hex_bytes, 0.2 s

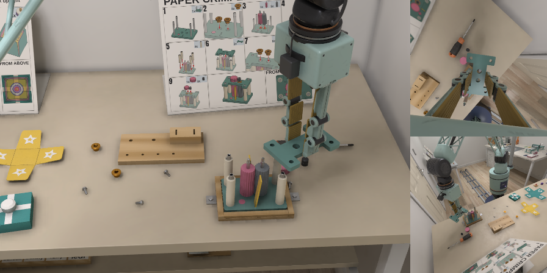R 191 707 863, 2 100 1, 54 0 -84, 41. Base. Camera 869, 0 63 77, 100 0 0

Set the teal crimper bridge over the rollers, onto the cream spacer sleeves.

6047357C77EE7FBB20D1E800800800
